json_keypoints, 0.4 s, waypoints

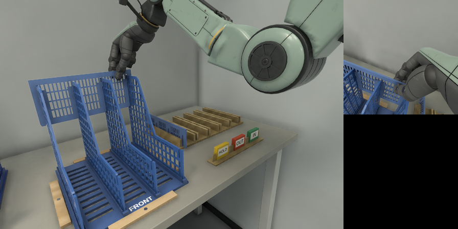R 738 146 262, 3 36 -93, 100 5 6, 0, tips 21 46 148, 31 62 150, 9 62 149, -13 52 68. Camera 134 346 325, 80 -52 -31, -56 -83 -5
{"arm": {"points": [733.8, 102.1, 373.6, 728.1, 145.4, 261.4, 748.0, 146.4, 262.5], "thumb": [20.7, 45.5, 148.1], "index": [31.0, 62.5, 149.8], "middle": [9.4, 62.4, 149.1], "ring": [-13.4, 51.9, 67.8]}}

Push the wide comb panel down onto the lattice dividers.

{"arm": {"points": [734.1, 103.0, 355.5, 727.2, 145.7, 243.1, 747.2, 146.7, 244.0], "thumb": [22.4, 69.7, 139.0], "index": [27.8, 50.3, 144.7], "middle": [7.3, 51.7, 143.5], "ring": [-13.4, 52.0, 67.8]}}
